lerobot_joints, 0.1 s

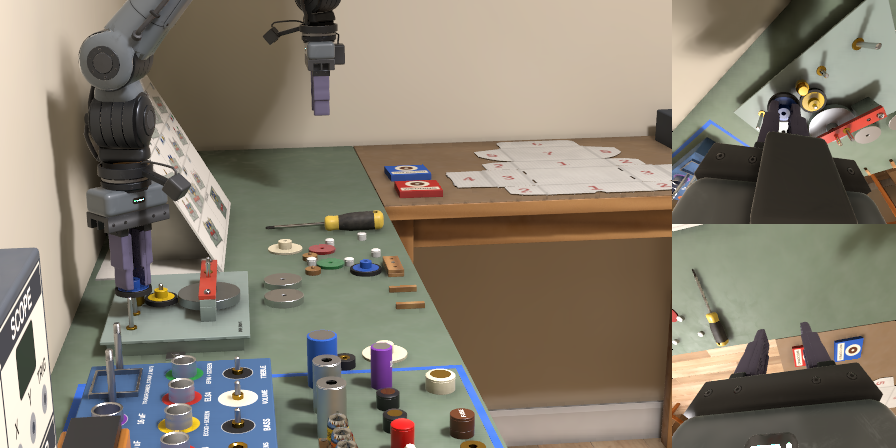R joints 38 57 -106 123 -44 -53 -44, 143 -229 183, 0 0 -100, 1 -100 0, 46. L joints 51 41 -104 53 -41 -2 57, 433 414 74, 0 1 -100, -76 -65 0, 17. Torso joints 715. Base. Camera 267 1793 526, -7 -96 -27, -100 8 -2
{"right_j1.pos": 37.8, "right_j2.pos": 56.8, "right_j3.pos": -105.8, "right_j4.pos": 123.2, "right_j5.pos": -43.8, "right_j6.pos": -53.3, "right_j7.pos": -43.8, "right_grip.pos": 49, "left_j1.pos": 50.7, "left_j2.pos": 40.5, "left_j3.pos": -103.8, "left_j4.pos": 53.4, "left_j5.pos": -40.9, "left_j6.pos": -2.4, "left_j7.pos": 56.6, "left_grip.pos": 18, "t1.pos": 715.0, "forward.pos": 0.0, "left.pos": 0.0, "turn_left.pos": 0.0}

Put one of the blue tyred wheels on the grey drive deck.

{"right_j1.pos": 37.8, "right_j2.pos": 56.8, "right_j3.pos": -105.8, "right_j4.pos": 123.2, "right_j5.pos": -43.8, "right_j6.pos": -53.3, "right_j7.pos": -43.8, "right_grip.pos": 49, "left_j1.pos": 50.2, "left_j2.pos": 39.7, "left_j3.pos": -103.9, "left_j4.pos": 51.8, "left_j5.pos": -40.5, "left_j6.pos": -1.9, "left_j7.pos": 56.2, "left_grip.pos": 0, "t1.pos": 715.0, "forward.pos": 0.0, "left.pos": 0.0, "turn_left.pos": 0.0}
